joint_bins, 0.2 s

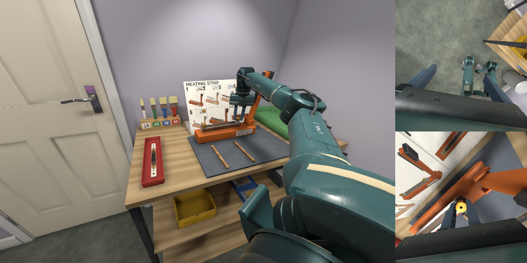R joints 114 71 -103 49 -91 103 -148, 425 -646 109, 0 0 -100, -81 -58 0, 23. L joints -6 125 36 119 -46 94 -136, 309 279 220, 0 0 -100, 0 -100 0, 110. Torso joints 251. Base. Head -42 29. Camera 97 -61 385, 65 -58 -49, -67 -74 0

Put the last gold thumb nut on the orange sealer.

127 128 128 129 128 127 128 0 128 128 128 128 128 128 128 255 128 128 128 128 128 128
